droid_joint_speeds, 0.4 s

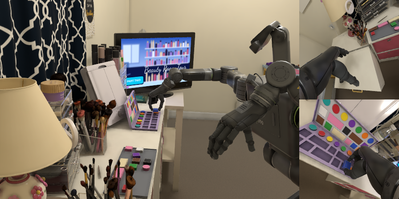R joints 102 107 -90 102 79 -54 19, 403 -607 50, 0 0 -100, 94 -33 0, 15, tips 14 25 124, 15 66 126, 6 45 65, -10 42 58, -22 42 52. L joints 114 74 -65 124 84 -94 48, 443 306 228, 0 0 -100, -100 0 0, 96, tips 15 12 123, 21 -106 124, 4 -106 125, -13 -107 122, -28 -104 102. Torso joints 145. Camera 837 956 568, -24 -93 -28, -97 24 3

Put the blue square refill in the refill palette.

[-0.05, 0.00, -0.09, -0.03, -0.01, 0.14, -0.01, 1.00, 0.000, 0.000, 0.000, 0.000, 0.000, 0.000, 0.000, 0.000, 0.000, 0.000, 0.000, 0.000, 0.000, 0.000, 0.000, 0.00, 0.00, 0.00, 0.00, 0.00, 0.00, 0.00, 0.00, 0.000, 0.000, 0.000, 0.000, 0.000, 0.000, 0.000, 0.000, 0.000, 0.000, 0.000, 0.000, 0.000, 0.000, 0.000, 0.000]
